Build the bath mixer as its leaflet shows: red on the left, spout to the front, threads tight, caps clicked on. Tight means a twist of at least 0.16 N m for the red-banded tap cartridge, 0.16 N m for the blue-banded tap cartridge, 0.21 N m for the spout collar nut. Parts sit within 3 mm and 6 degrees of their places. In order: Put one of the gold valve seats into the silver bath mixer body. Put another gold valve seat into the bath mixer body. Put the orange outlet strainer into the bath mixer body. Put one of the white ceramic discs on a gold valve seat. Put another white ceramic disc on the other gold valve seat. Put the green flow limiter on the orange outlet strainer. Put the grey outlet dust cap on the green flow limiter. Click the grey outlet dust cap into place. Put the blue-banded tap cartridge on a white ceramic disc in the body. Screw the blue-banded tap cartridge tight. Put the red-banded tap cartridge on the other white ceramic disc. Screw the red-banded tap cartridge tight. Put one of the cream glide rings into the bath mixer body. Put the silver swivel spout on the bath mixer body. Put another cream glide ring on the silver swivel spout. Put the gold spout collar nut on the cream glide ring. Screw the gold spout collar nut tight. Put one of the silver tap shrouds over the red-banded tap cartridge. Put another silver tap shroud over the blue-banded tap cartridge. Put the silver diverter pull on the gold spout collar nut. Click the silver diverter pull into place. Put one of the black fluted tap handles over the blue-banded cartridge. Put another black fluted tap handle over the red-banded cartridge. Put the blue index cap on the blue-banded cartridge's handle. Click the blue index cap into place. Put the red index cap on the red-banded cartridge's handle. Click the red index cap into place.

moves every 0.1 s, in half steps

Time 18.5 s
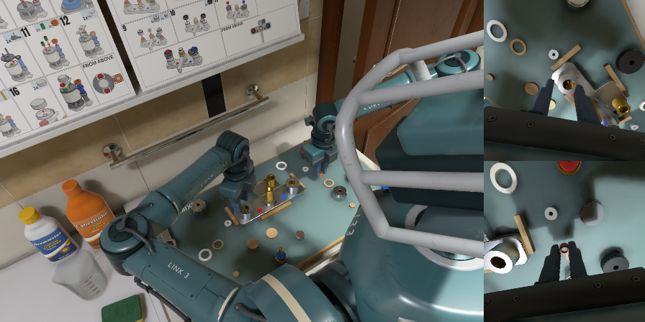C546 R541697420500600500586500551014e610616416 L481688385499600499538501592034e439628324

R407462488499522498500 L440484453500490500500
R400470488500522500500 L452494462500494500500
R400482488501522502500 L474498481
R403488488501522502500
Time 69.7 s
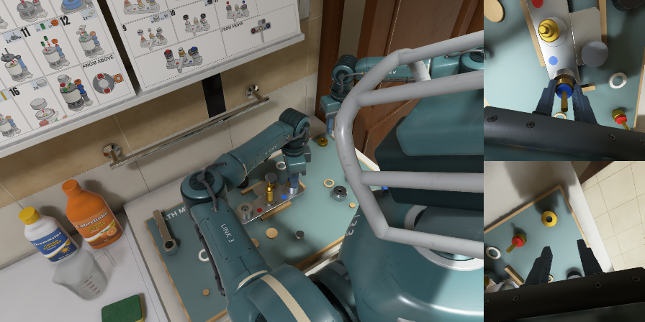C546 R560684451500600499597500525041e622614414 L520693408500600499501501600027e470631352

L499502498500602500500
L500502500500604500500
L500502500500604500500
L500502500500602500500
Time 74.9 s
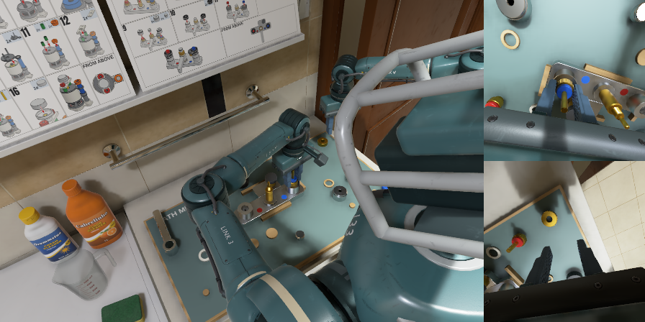C546 R560684451500600499597500525041e622614414 L520693408500600499419499442027e471634351

L500500500500508500500
L500500500500546500500
L500500500500586500500
L500500500500606500500
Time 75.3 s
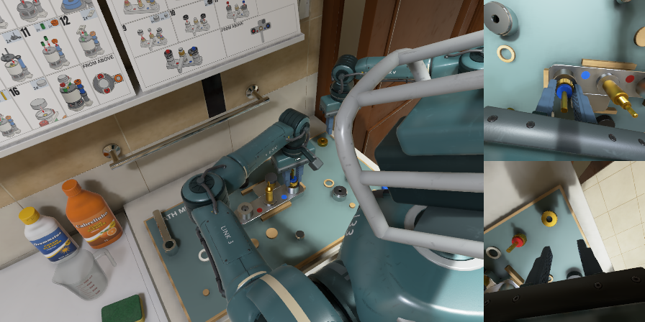C546 R560684451500600499597500525041e622614414 L520693408500600499404500472027e471633352

L500500500500610500500
L500500500500610500500
L500500500500608500500
L500500500500608500500
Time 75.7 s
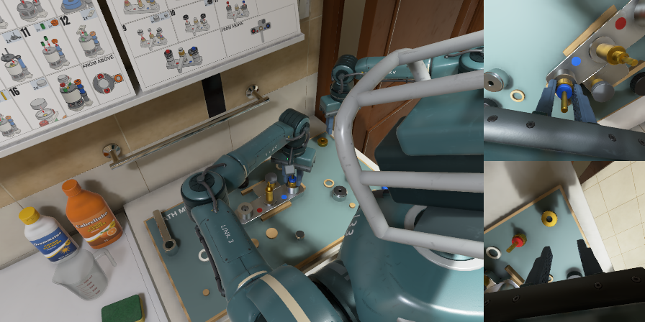C546 R560684451500600499597500525041e622614414 L520693408500600499414500551027e471632352

L500500500500610500500
L500500500500610500500
L500500500500610500500
L500500500500610500500
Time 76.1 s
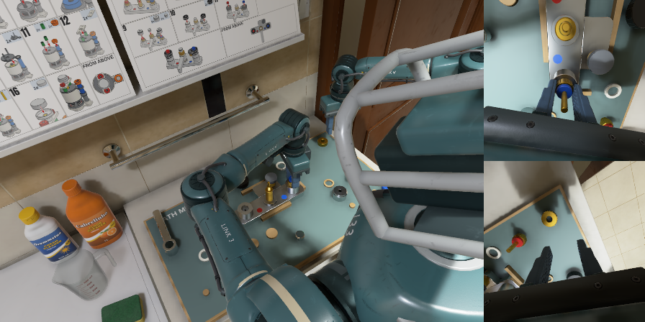C546 R560684451500600499597500525041e622614414 L520693408500600499480500598027e471631352

L500500500500610500500
L500500500500608500500
L500500500500608500500
L500500500500610500500
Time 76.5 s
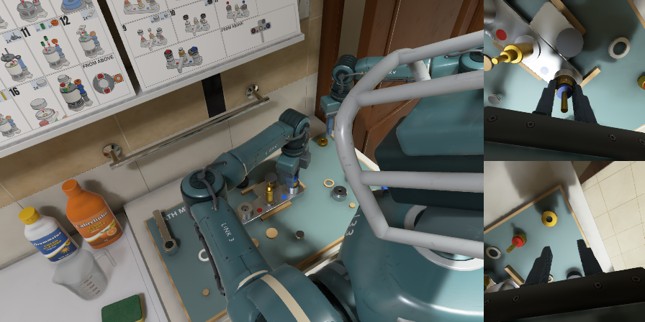C546 R560684451500600499597500525041e622614414 L520693408500600499558501581027e471630352

L500500500500610500500
L500500500500610500500
L500500500500604500500
L500500500500566500500
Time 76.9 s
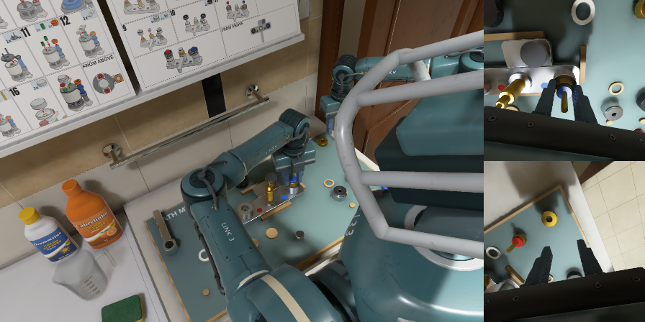C546 R560684451500600499597500525041e622614414 L520693408500600499599500515027e471630352

L500500500500526500500
hold
hold
L500500500500522500500
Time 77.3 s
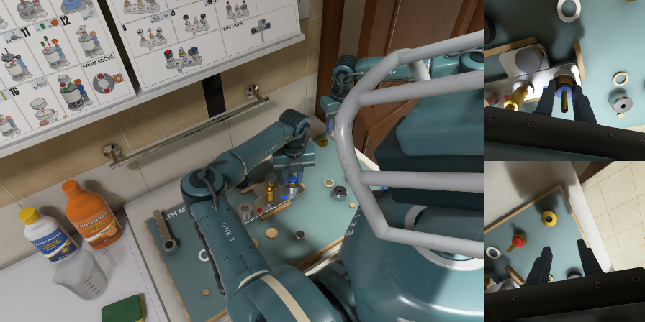C546 R560684451500600499597500525041e622614414 L520693408500600499600500504027e471630352

L500500500500540500500
L500500500500532500500
hold
hold
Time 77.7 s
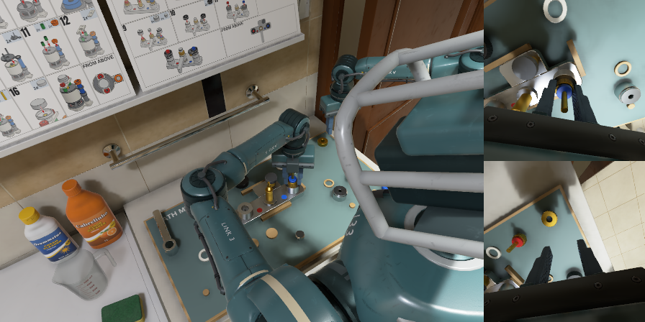C546 R560684451500600499597500525041e622614414 L520693408500600499599500486027e471630352

L500500500500502500523
hold
hold
hold
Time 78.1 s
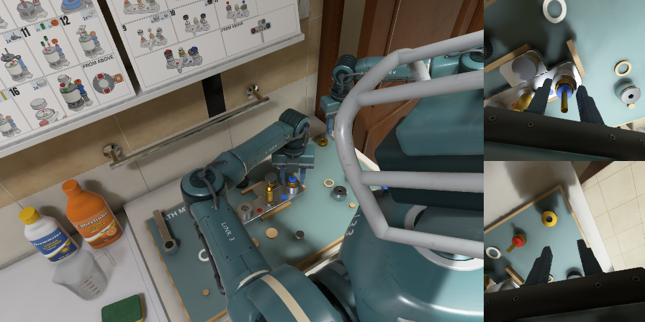C546 R560684451500600499597500525041e622614414 L520693408500600499599500485045e471630352

hold
hold
L500496500
L499478498
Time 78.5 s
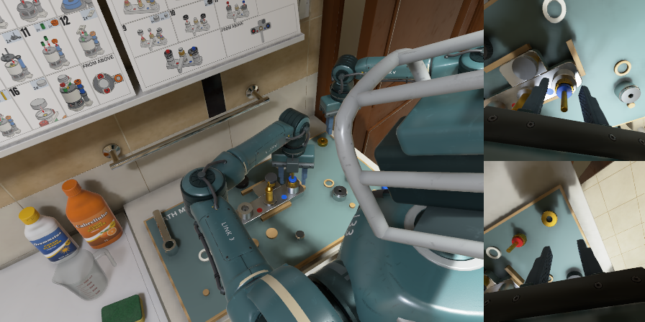C546 R560684451500600499597500525041e622614414 L520693408500600499599500485050e471629352

L499456498500494500500
L502440499500462500500
R497500499 L498436497500428500500
R483500496 L479452490500412500500
